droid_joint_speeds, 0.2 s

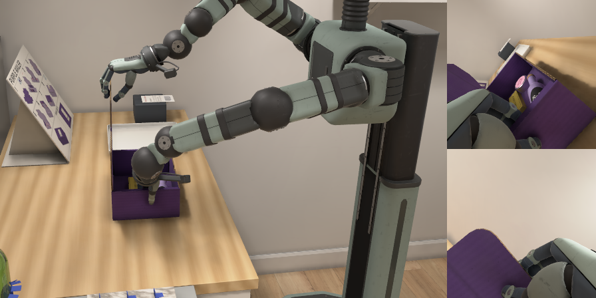R joints 126 -4 52 76 51 17 -7, 667 12 1093, 42 -2 -91, 91 -2 42, 9, tips 13 27 104, 17 50 105, 3 47 106, -11 48 102. L joints 88 24 60 52 22 -54 -122, 583 103 858, -1 -21 -98, 2 98 -21, 5, tips 12 -26 104, 17 -43 104, 3 -43 105, -11 -44 102. Torso joints 743. Base. Camera 691 1383 1530, -20 -90 -39, -98 20 3

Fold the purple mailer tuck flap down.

[0.00, 0.00, -0.01, 0.04, -0.01, 0.07, 0.03, 0.99, -0.005, 0.012, 0.000, 0.000, -0.017, 0.000, 0.000, -0.008, 0.000, 0.000, -0.014, 0.001, 0.00, 0.00, 0.00, 0.00, 0.00, 0.00, 0.00, 1.00, 0.000, 0.000, 0.000, 0.001, 0.001, 0.006, 0.003, 0.006, -0.001, 0.000, 0.000, 0.000, 0.000, 0.000, 0.000, 0.00]
